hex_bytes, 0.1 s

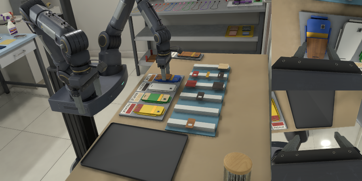R -232 485 804, 0 100 0, -38 0 -92, 110. L 73 678 1304, 0 100 0, -38 0 -93, 61. Base. Camera 712, -7 50 86, 99 14 0

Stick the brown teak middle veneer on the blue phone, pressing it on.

8008008008008008000008017FD8067E77F78015A2800800800
